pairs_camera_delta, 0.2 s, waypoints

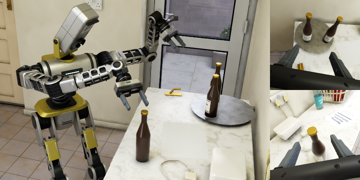R 10 63 1615, 41 77 -49, -88 19 -44, 76. L 245 -230 2072, 65 76 -1, -46 38 -80, 76. Camera 1922, 3 -89 -45

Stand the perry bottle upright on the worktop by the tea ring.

R: position x=+0 y=+0 z=+1 rotation rx=+0.0 ry=-0.3 rz=+0.0 | L: position x=+0 y=+0 z=+0
